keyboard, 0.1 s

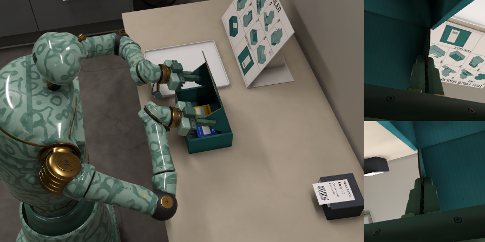R 74 1337 1049, 91 38 16, -16 -2 99, 2. L 31 1336 1252, 89 39 25, -28 1 96, 2. Base. Camera 1483, -1 79 62, 100 2 0

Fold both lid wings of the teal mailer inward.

R> a5 f8 s1 i1 l5 x2 L> a5 f7 s1 i1 l5 x2
